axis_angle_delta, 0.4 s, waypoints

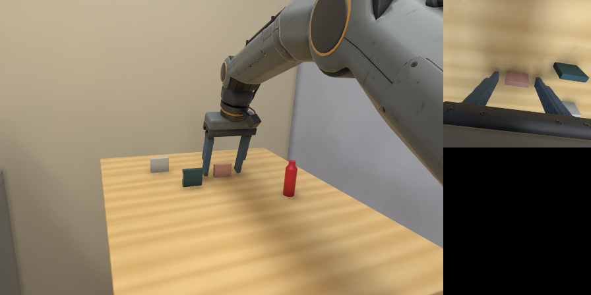R 688 535 21, 21 21 -95, -71 70 0, 85. Camera -75 225 319, 89 37 -28, 39 -92 5

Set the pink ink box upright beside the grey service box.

position: -0.1 0.0 -0.1; gripper: 0.9
